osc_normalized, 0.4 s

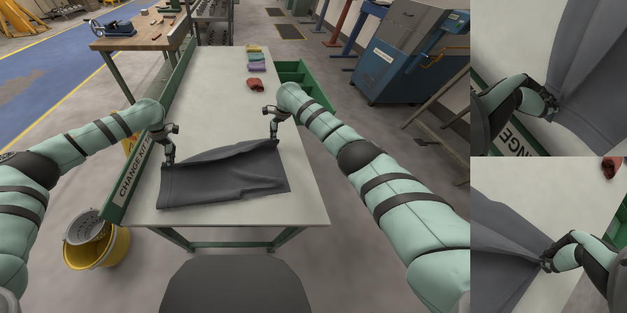R 613 -165 265, -50 0 -86, 86 0 -50, 0, tips 11 35 104, 18 41 105, 4 41 105. L 484 248 259, -72 0 -70, -70 0 72, 0, tips 13 -30 105, 18 -41 105, 3 -42 105. Base. Head 0 45. Camera 139 1 749, 61 0 -79, 0 -100 0

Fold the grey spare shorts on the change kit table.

[0.082, 0.007, -0.050, 0.000, -0.012, -0.001, 1.00, 0.000, 0.000, 0.000, 0.000, 0.000, 0.000, 0.000, 0.000, 0.000, 0.054, -0.007, -0.027, 0.000, 0.000, 0.000, 1.00, 0.000, 0.000, 0.000, 0.000, 0.000, 0.000, 0.000, 0.000, 0.000, 0.000, 0.000, 0.000, 0.000, 0.000]
